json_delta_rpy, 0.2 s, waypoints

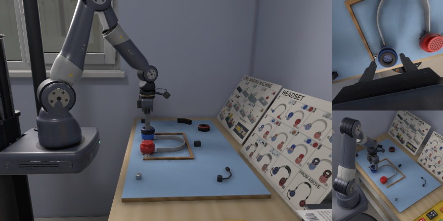R 374 168 86, 0 -1 -100, 0 -100 1, 69. Base. Camera 396 -834 409, 6 97 -25, 100 -6 1

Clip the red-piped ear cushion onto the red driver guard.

{"arm": {"position": {"x": 24.0, "y": 10.5, "z": 31.2}, "rotation": {"roll": 0.0, "pitch": 0.1, "yaw": 0.0}}}
